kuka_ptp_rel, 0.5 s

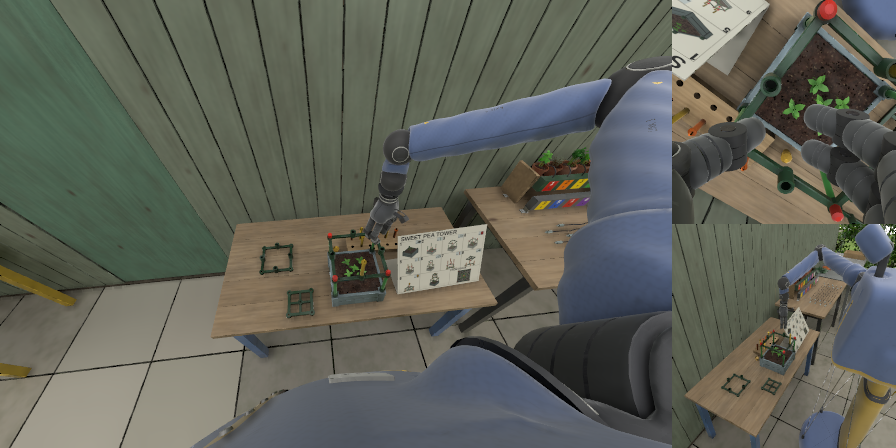R joints 100 53 -119 122 -69 -5 39, 610 -308 361, 0 1 -100, -46 89 1, 29, tips 0 -26 177, 15 25 178, -15 25 178. Torso joints 905. Base. Camera 133 -26 1037, 63 -15 -76, -23 -97 0

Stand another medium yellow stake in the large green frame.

PTP_REL {A1 -3.51, A2 -0.29, A3 -1.66, A4 -15.27, A5 4.08, A6 2.56, A7 -18.05}
